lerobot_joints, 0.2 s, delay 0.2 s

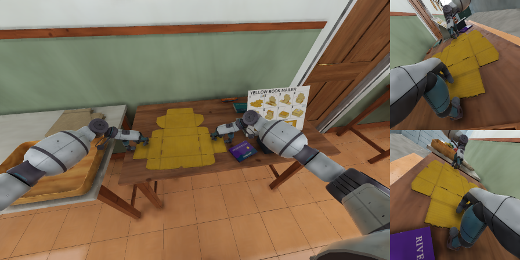R joints 50 48 -38 89 91 -60 -58, 684 -253 785, 5 13 -99, 31 94 14, 29, tips 23 23 134, 25 90 135, 8 54 93. L joints 66 50 -59 80 107 -57 -70, 714 260 785, 4 -14 -99, -21 97 -15, 29, tips 23 -23 135, 25 -90 135, 8 -54 92. Torso joints 495. Base. Head -9 47. Camera 183 -12 1461, 67 -10 -73, -15 -99 0
{"right_j1.pos": 50.2, "right_j2.pos": 47.7, "right_j3.pos": -38.4, "right_j4.pos": 89.0, "right_j5.pos": 91.2, "right_j6.pos": -60.1, "right_j7.pos": -58.4, "right_grip.pos": 24, "right_thumb_x.pos": 23.2, "right_thumb_y.pos": 22.8, "right_thumb_z.pos": 134.4, "right_index_x.pos": 25.1, "right_index_y.pos": 90.4, "right_index_z.pos": 135.4, "right_middle_x.pos": 8.4, "right_middle_y.pos": 54.2, "right_middle_z.pos": 92.8, "left_j1.pos": 65.8, "left_j2.pos": 50.2, "left_j3.pos": -58.9, "left_j4.pos": 80.5, "left_j5.pos": 106.7, "left_j6.pos": -56.8, "left_j7.pos": -69.9, "left_grip.pos": 24, "left_thumb_x.pos": 22.6, "left_thumb_y.pos": -23.4, "left_thumb_z.pos": 134.7, "left_index_x.pos": 24.7, "left_index_y.pos": -90.3, "left_index_z.pos": 134.9, "left_middle_x.pos": 8.5, "left_middle_y.pos": -54.2, "left_middle_z.pos": 92.4, "t1.pos": 494.6, "forward.pos": 0.0, "left.pos": 0.0, "turn_left.pos": 0.0, "pan.pos": -8.6, "tilt.pos": 47.1}

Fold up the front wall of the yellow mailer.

{"right_j1.pos": 49.8, "right_j2.pos": 47.4, "right_j3.pos": -38.2, "right_j4.pos": 88.9, "right_j5.pos": 91.5, "right_j6.pos": -59.4, "right_j7.pos": -58.8, "right_grip.pos": 22, "right_thumb_x.pos": 26.6, "right_thumb_y.pos": 26.9, "right_thumb_z.pos": 133.3, "right_index_x.pos": 25.1, "right_index_y.pos": 90.6, "right_index_z.pos": 135.4, "right_middle_x.pos": 8.4, "right_middle_y.pos": 54.2, "right_middle_z.pos": 93.4, "left_j1.pos": 66.1, "left_j2.pos": 50.5, "left_j3.pos": -58.5, "left_j4.pos": 81.9, "left_j5.pos": 106.7, "left_j6.pos": -56.8, "left_j7.pos": -68.6, "left_grip.pos": 12, "left_thumb_x.pos": 25.5, "left_thumb_y.pos": -27.0, "left_thumb_z.pos": 133.0, "left_index_x.pos": 24.9, "left_index_y.pos": -90.9, "left_index_z.pos": 135.0, "left_middle_x.pos": 8.9, "left_middle_y.pos": -54.3, "left_middle_z.pos": 92.8, "t1.pos": 494.0, "forward.pos": 0.0, "left.pos": -0.1, "turn_left.pos": 0.0, "pan.pos": -8.6, "tilt.pos": 47.1}
